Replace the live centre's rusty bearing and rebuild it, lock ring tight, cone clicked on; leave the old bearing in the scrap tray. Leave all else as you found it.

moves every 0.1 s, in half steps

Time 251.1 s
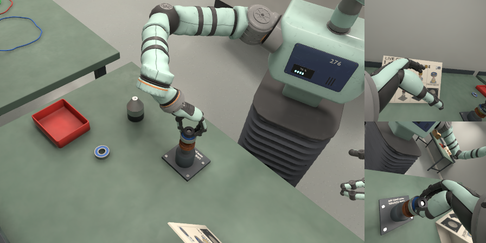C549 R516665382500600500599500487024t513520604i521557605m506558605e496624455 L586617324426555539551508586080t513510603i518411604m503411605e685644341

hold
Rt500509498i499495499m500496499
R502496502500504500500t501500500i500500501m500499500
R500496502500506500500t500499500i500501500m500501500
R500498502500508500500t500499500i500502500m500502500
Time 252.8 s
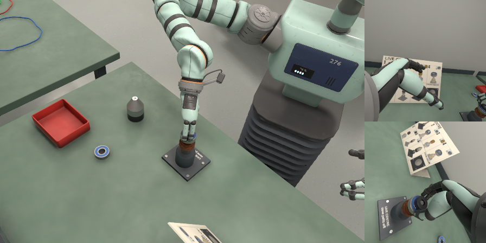C549 R516665382500600501477501403038t513514605i520565606m505564606e496614475 L586617324426555539551508586080t513510603i518411604m503411605e685644341

R502498500500596500500
R502496500500596502500
R502496500500598502500
R500496502500596502500e522472409
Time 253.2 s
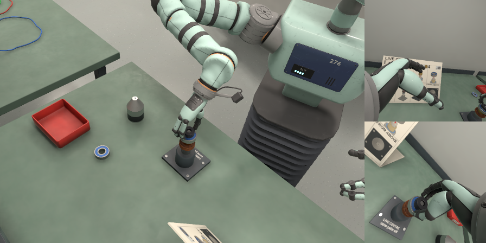C549 R516665382502600500423501436038t513514605i520565606m505564606e497612460 L586617324426555539551508586080t513510603i518411604m503411605e685644341

R500496502503596504500
R504496501503592504500e543446411
R506496501503574504500e566404425
R503494504502556502500e590376439
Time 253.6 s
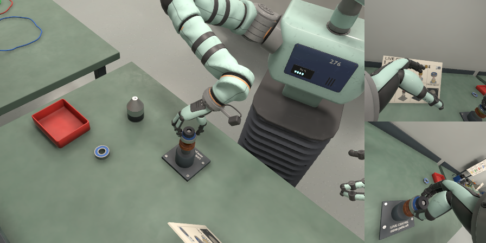C549 R517666382501600500400501506038t513514605i520565606m505564606e506598443 L586617323426555539551508586080t513510603i518411604m503411605e685644341

R499490504502548502500e600390445
R498490502500546502500e592422448
R498492502500542502500e579450453
R498494502500528502500e553474468
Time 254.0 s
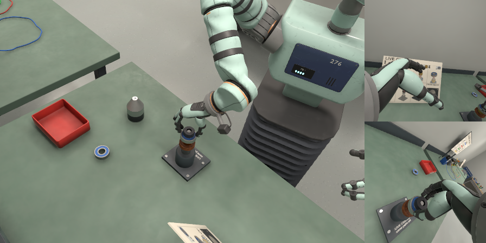C549 R516665382501600500407501537038t513514605i520565606m505564606e526579434 L586617324426555539551508586080t513510603i518411604m503411605e685644341

R498496502500512500500
R498498502
hold
Rt500501500i500497500m500499500
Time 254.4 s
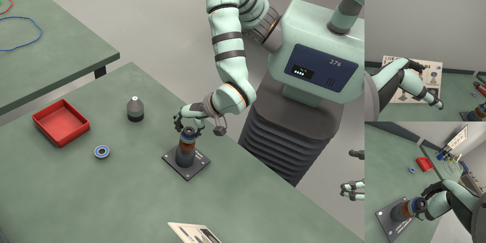C549 R516665382501600500411501545038t513514605i520565606m505564606e528578432 L586617323426555539551508586080t513510603i518411604m503411605e685644341

R502496502500498502500t500505500i500493500m500494500
hold
R500498502500496500500t500505500i500493500m500494500
Rt500500499i500497500m500497500
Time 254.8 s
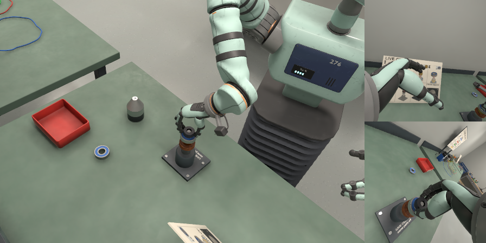C549 R516665382500600500410500543028t513518605i520558606m505559606e528578432 L586617323426555539551508586080t513510603i518411604m503411605e685644341

R501498504500494500500t501507498i499494498m500497498
R501498504500492500500t501516496i499491497m500494497
R500498502500486500500t502521495i499489497m500492497
R500496502500476500500t501520495
